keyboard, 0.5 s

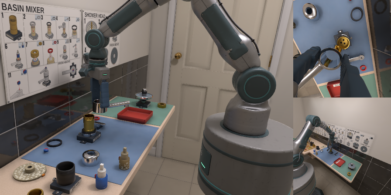R -182 320 928, -1 100 0, -64 -1 77, 57. Base. Camera 472, 2 30 95, 100 -7 0

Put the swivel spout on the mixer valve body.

> a28 f10 w1 e20 x13
